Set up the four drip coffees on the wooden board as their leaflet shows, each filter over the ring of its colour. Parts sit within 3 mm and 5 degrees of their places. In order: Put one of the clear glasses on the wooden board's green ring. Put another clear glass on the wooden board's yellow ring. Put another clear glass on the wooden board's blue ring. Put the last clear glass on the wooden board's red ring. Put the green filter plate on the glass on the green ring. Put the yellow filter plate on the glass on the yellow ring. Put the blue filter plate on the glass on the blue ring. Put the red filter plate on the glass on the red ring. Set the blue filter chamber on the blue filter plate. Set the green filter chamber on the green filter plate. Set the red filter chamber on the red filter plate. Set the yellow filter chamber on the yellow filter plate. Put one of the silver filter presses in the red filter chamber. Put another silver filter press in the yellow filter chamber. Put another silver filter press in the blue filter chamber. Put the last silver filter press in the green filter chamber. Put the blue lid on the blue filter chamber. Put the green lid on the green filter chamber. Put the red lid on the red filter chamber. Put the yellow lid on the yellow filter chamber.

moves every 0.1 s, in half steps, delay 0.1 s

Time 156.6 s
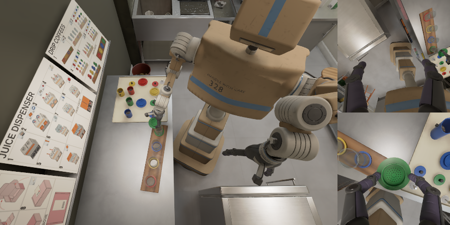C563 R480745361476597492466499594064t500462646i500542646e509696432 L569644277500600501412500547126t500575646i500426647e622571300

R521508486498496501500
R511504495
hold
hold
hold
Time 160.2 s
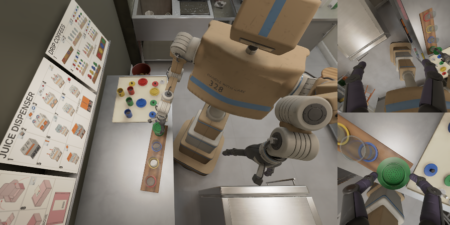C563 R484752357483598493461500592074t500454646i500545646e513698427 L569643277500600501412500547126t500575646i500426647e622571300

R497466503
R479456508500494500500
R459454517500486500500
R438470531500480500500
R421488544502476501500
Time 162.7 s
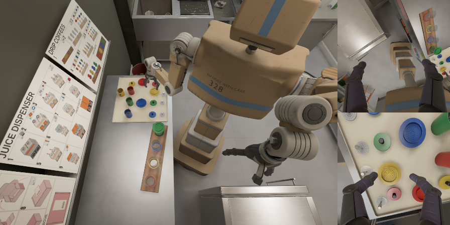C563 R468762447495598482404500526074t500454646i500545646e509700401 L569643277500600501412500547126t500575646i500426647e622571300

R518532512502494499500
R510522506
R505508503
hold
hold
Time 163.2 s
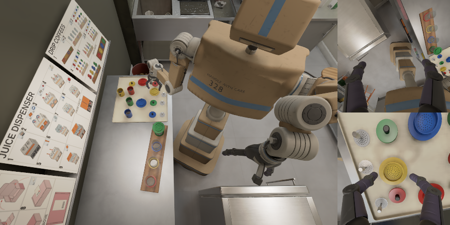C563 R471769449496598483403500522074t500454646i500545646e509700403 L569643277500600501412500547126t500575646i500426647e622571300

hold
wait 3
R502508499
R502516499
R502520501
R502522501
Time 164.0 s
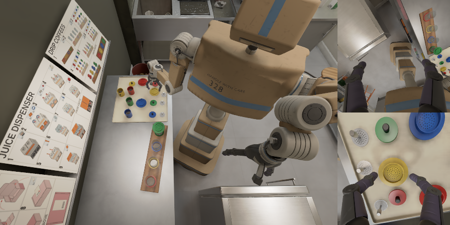C563 R471771449496598483403500523074t500454646i500545646e509700403 L569643277500600501412500547126t500575646i500426647e622571300

R502518501
R502514501
R502510499
R502504499
R502500501
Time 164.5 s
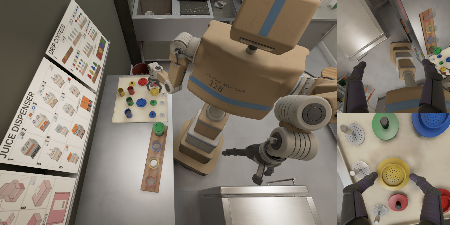C563 R471776449496598483403500523074t500454646i500545646e509700404 L569643277500600501412500547126t500575646i500426647e622571300

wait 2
Rt500505500i500495500
hold
Rt500505500i500495500
R502498499t500505500i500495500
R502498499t500505500i500495500
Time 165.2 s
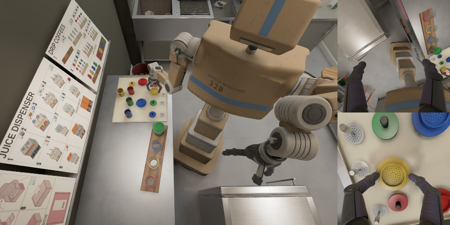C563 R471776449496598483403500523067t500459646i500542646e509700405 L569643277500600501412500547126t500575646i500426647e622571300

Rt500501500i500495500
Rt500502500i500497500
Rt500505500i500492500
Rt500509499i500487499
Rt500510499i500485499
Ri500485498
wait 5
R502486499
R499470496
R485458483500498500500
R470454467
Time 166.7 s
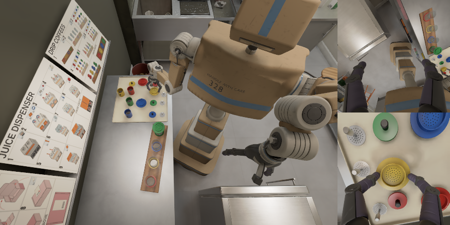C563 R471774449496598483403500523064t500460646i500541647e509700403 L569643277500600501412500547126t500575646i500426647e622571300

R456458443500498500500
R445466426
R442472414
R447474409498498501500
R454476407
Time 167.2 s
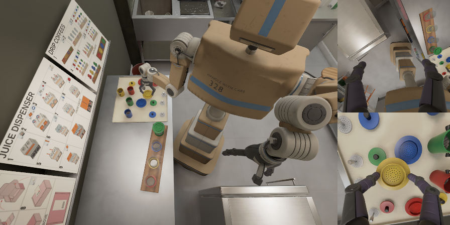C563 R457764431497599484402500521064t500460646i500541647e512700399 L569644277500600501412500547126t500575646i500426647e622571300

R459478401499498502500
R467478399499498502500
R473478400498498501500
R478480396498498501500
R484480395
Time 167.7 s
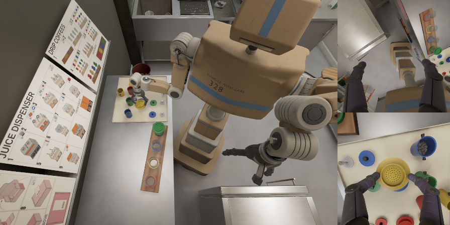C563 R446758404497599484402500519064t500460646i500541647e514700396 L569643277500600501412500547126t500575646i500426647e622571300

R491478395499498502500
R494478394
R501478394498498501500
R507478395
R513478395
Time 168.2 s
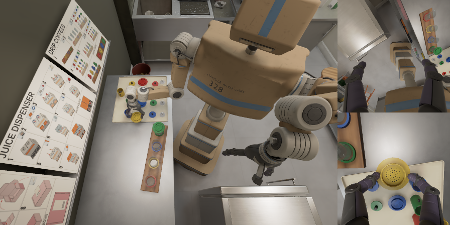C563 R444754377497599484402500518064t500460646i500541647e512700396 L569643277500600501412500547126t500575646i500426647e622571300

R518478396496498501500
R525476398
R531476399498498501500
R537476399
R540474402498498501500
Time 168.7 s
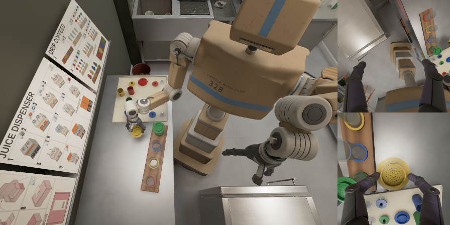C563 R449748345497599484401500516064t500460646i500541647e507698391 L569643277500600501412500547126t500575646i500426647e622571300

R547474405498496499500
R552474407
R557474412498498501500
R560476416498498501500
R562484421
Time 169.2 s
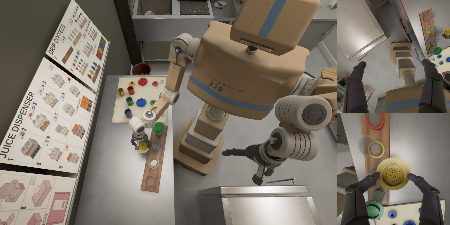C563 R462742318497599483401500514064t500460646i500541647e504695382 L569643277500600501412500547126t500575646i500426647e622571300

R560496432498498499500
R550514447
R533528468500498500500
R519530485
R507520496
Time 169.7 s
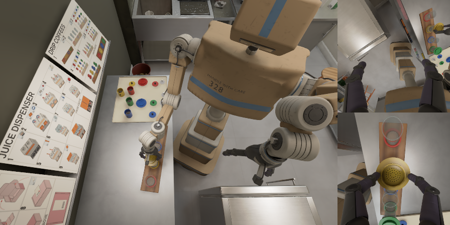C563 R476744301498599484401500513064t500460646i500541647e507691372 L570643277500600501412500547126t500575646i500426647e622571300

R502510501
hold
R501498504498500501500
hold
hold
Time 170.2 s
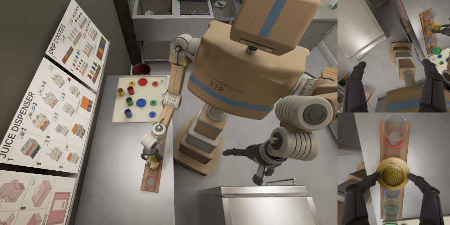C563 R477748301498599483401500512064t500460646i500541647e508691371 L570643277500600501412500547126t500575646i500426647e622571300

hold
hold
hold
R501496504
hold
R501496502
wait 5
R501506502
R502514501
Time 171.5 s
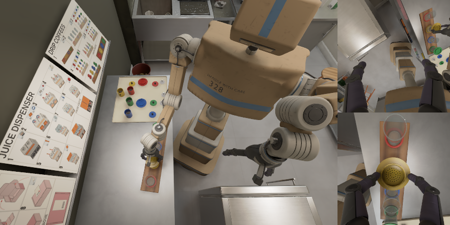C563 R476747301498598483401500512064t500460646i500541647e508691372 L570643277500600501412500547126t500575646i500426647e622571300

R502516501
R501512504
R501508504
R501504502
hold
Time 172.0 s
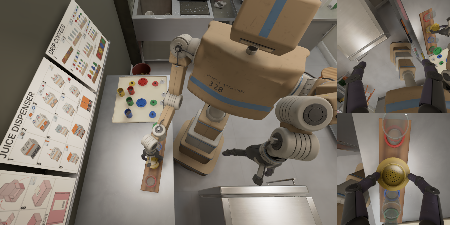C563 R477752301498598483401500512064t500460646i500541647e509691371 L570643277500600501412500547126t500575646i500426647e622571300

hold
R501496504
R501492504t500506499i500490499
Rt500499500i500498500
Rt500495500i500504500
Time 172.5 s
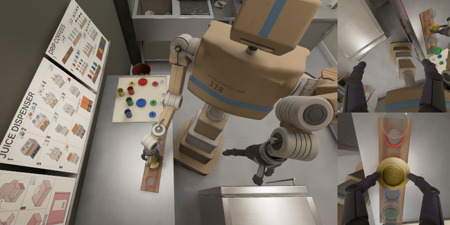C563 R476752301498598483401500512064t500460646i500541647e509691371 L570643277500600501412500547126t500575646i500426647e622571300

Rt500494500i500505500
hold
Rt500499500
hold
hold
R501482502
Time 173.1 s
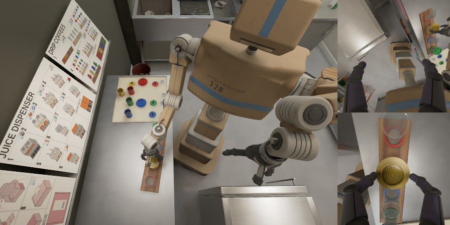C563 R476752301498598483401500512074t500454646i500545647e509691371 L570643277500600501412500547126t500575646i500426647e622571300

R498468507500502500500
R483468529502508499500
R467476554504514499500
R456488576506520498500
R451500588506522498500
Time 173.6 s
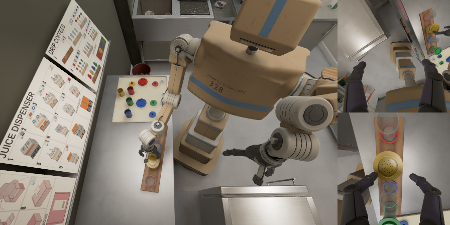C563 R472746307497599484402500518074t500455646i500545647e506693376 L570643277500600501412500547126t500575646i500426647e622571300

R450508592504524499500
R453512593502524499500
R457512594502524499500
R461512595502524499500
R463512595502524501500
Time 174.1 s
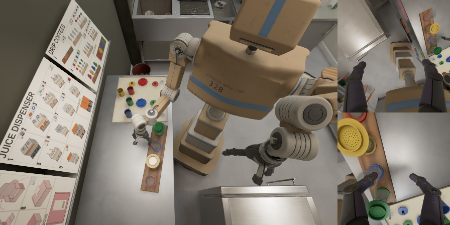C563 R459748332495599487408501540074t500455646i500545647e505698390 L569643277500600501412500547126t500575646i500426647e622571300

R464512597502524501500
R468510598502524499500
R471512599502524499500
R475512600501524502500
R477512599501524502500
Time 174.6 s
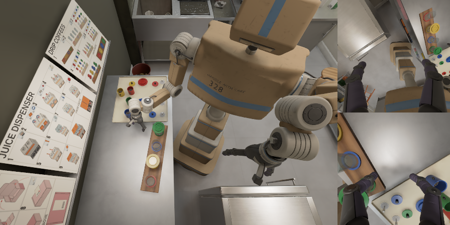C563 R449752359493599489420501560074t500455646i500545647e509700400 L569643277500600501412500547126t500575646i500426647e622571300

R481512600502524501500
R485510599502524501500
R490510602502526501500
R496512602500526500500
R499514604501526502500
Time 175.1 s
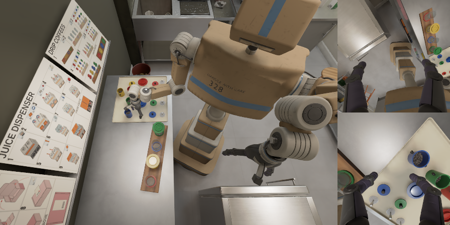C563 R443756387490599491436500577074t500455646i500545647e515701404 L569643277500600501412500547126t500575646i500426647e622571300

R504514600501526502500
R507518597501524502500
R510524584501522504500
R509530566501518504500
R510534545501512504500e494496477
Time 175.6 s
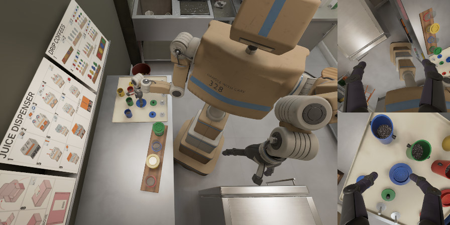C563 R444761414486599493456501590074t500455646i500545647e515700398 L569643277500600501412500547126t500575646i500426647e622571300

R507530525501508502500
R504522507501504502500
R503510503
hold
hold
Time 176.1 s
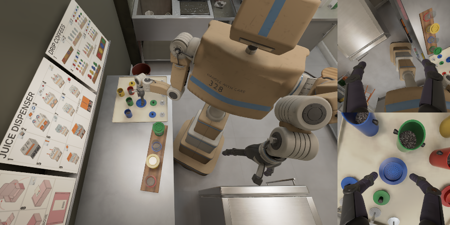C563 R445769421484598493462500593074t500455646i500545647e513699394 L569643277500600501412500547126t500575646i500426647e622571300

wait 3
R504498499
hold
R502496499
R502496499
hold
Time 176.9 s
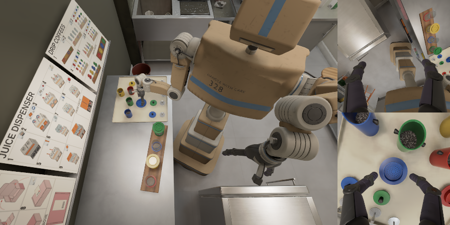C563 R445769421484599494462500593074t500455646i500545647e513699394 L569643277500600501412500547126t500575646i500426647e622571300

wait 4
R502506501
R502516501
R502520501
R502520501
R502518501
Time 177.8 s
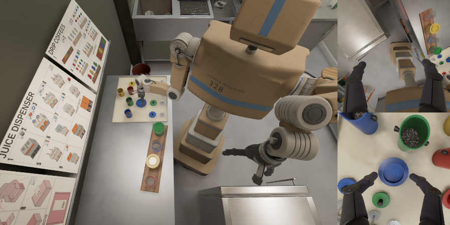C563 R445772421484599494462500593074t500455646i500545647e512699393 L569643277500600501412500547126t500575646i500426647e622571300

R502514501
R502508501
R502504501
hold
hold
